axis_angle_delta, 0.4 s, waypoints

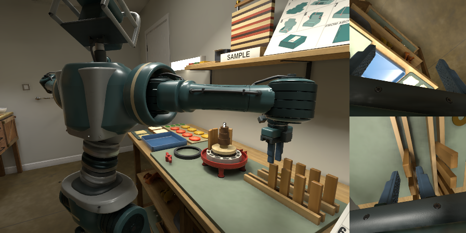R 379 -495 164, 0 0 -100, 87 -48 0, 30. L 302 359 353, 0 0 -100, 0 100 0, 110. Base. Camera -351 -561 461, 80 56 -20, 57 -82 -2

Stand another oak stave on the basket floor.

right position: -0.1 0.1 -3.2; gripper: 0.0
left position: 0.0 0.0 0.0
base: 0.0 0.0 0.0
